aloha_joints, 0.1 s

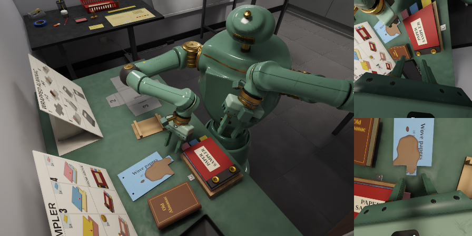R joints 104 34 -87 123 -154 118 56, 506 -123 65, 42 -8 -90, -17 -99 1, 44. L joints 140 34 -94 117 -103 91 -98, 470 70 235, 36 -21 -91, -36 87 -34, 40. Torso joints 213. Base. Camera 926 138 773, -59 -33 -74, -49 87 0
[2.447, 0.601, -1.642, 2.039, -1.798, 1.594, -1.707, 0.36, 1.810, 0.597, -1.519, 2.139, -2.683, 2.065, 0.979, 0.40, 0.213, 0.000, 0.000, 0.000]

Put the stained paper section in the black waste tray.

[2.451, 0.601, -1.640, 2.038, -1.795, 1.596, -1.708, 0.36, 1.856, 0.543, -1.587, 2.064, -2.664, 2.063, 1.115, 0.40, 0.212, 0.000, 0.000, 0.000]
